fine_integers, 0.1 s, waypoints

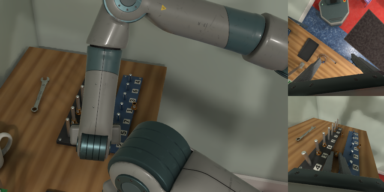R 452 -569 17, -43 -69 -58, -85 52 0, 21. L 666 -67 268, 0 0 -100, 0 100 0, 128. Camera 827 114 842, -46 -58 -67, -81 58 6
45180,-56863,1675,10972,-19621,5641,2095,66580,-6686,26791,2,-31399,-39,12800

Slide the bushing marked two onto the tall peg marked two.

45044,-57058,1634,8854,-20560,4525,2100,66680,-6780,26776,1,-31407,-21,12800
